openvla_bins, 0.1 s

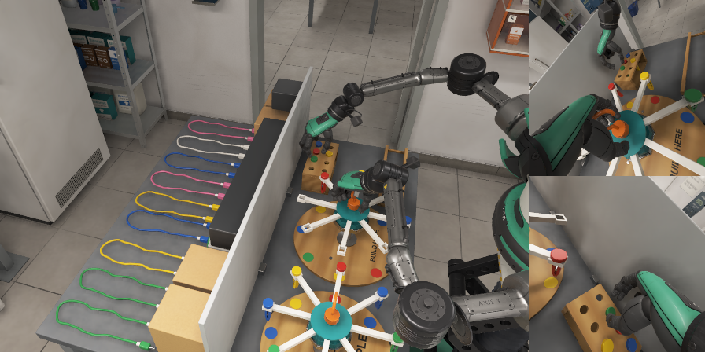R 171 -81 1398, 2 74 67, -99 12 -11, 31, tips 14 23 124, 23 70 125, 6 70 125, -10 40 65, -22 39 57. L 248 72 1175, 1 73 68, 52 58 -63, 44, tips 15 -17 124, 21 -76 125, 4 -76 125, -12 -77 122, -27 -78 109. Base. Camera 1023, -1 -73 -68

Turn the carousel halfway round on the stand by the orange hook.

128 130 134 128 129 128 83 128 128 128 128 128 128 128 128 128 128 128 128 129 128 129 128 128 128 126 99 101 118 128 128 128 128 128 128 128 128 128 128 128 128 128 128 128 128 128 128
